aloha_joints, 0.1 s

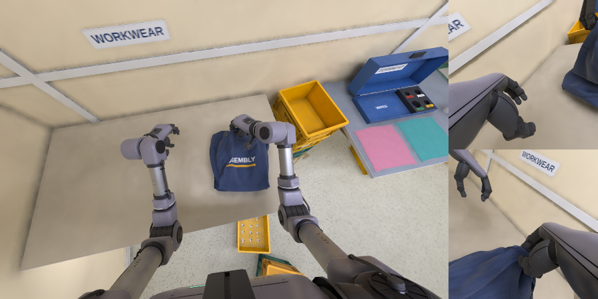R joints 15 5 101 -149 76 155, 537 -95 208, 10 18 -98, 85 50 17, 0, tips 16 48 120, 22 60 126, 5 61 125, -11 54 122, -30 55 109. L joints 13 -3 109 14 -81 -14, 546 197 188, 10 -12 -99, -94 30 -14, 47, tips 15 -16 124, 23 -78 125, 5 -78 125, -14 -78 122, -35 -78 110. Torso joints 627. Base. Camera 216 -6 834, 36 -4 -93, -11 -99 0
[0.226, -0.059, 1.910, 0.237, -1.406, -0.246, 0.49, 0.015, -0.016, 0.124, 0.023, -0.078, 0.125, 0.005, -0.078, 0.125, -0.014, -0.078, 0.122, -0.035, -0.078, 0.110, 0.265, 0.083, 1.759, -2.595, 1.326, 2.707, 0.00, 0.016, 0.048, 0.120, 0.022, 0.060, 0.126, 0.005, 0.061, 0.125, -0.011, 0.054, 0.122, -0.030, 0.055, 0.109, 0.627, 0.000, 0.000, 0.000]

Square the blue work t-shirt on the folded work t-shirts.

[0.227, -0.058, 1.909, 0.238, -1.406, -0.246, 0.49, 0.015, -0.016, 0.124, 0.023, -0.078, 0.125, 0.005, -0.078, 0.125, -0.013, -0.078, 0.122, -0.034, -0.079, 0.110, 0.277, 0.076, 1.726, -2.598, 1.317, 2.698, 0.00, 0.021, 0.077, 0.101, 0.020, 0.034, 0.113, 0.005, 0.048, 0.119, -0.011, 0.054, 0.121, -0.030, 0.055, 0.109, 0.627, 0.000, 0.000, 0.000]
